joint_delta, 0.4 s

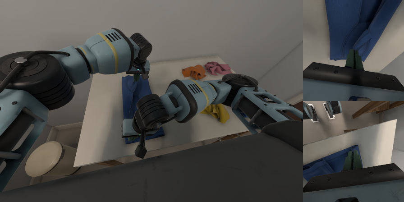R joints 99 22 -87 127 -113 74 -76, 327 41 854, 1 41 -91, 0 91 41, 4. L joints 121 -7 -103 50 85 -82 58, 637 -16 886, 23 17 -96, -2 99 17, 3. Torso joints 387. Base. Head -11 54. Camera 193 -14 1280, 57 -12 -81, -20 -98 0

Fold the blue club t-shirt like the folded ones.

R469541497516470452476497 L464450482447467520510499 B500500500
